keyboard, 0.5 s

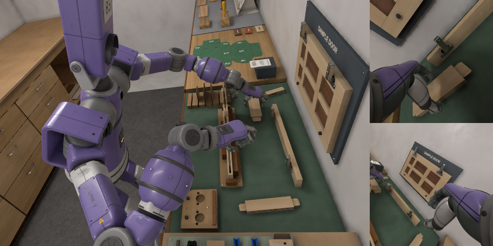R 63 582 514, 32 93 18, 86 -37 35, 38, tips 15 20 124, 24 73 126, 6 73 125, -10 40 66. L 209 876 1032, 2 98 20, -100 0 9, 68, tips 15 -4 125, 24 -87 125, 6 -88 125, -10 -40 66. Base. Camera 908, -13 67 73, 98 19 0

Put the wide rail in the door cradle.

R> x1 L> f11 w2 x16 thumb 0 -5 0 index 0 7 0 middle 0 7 0
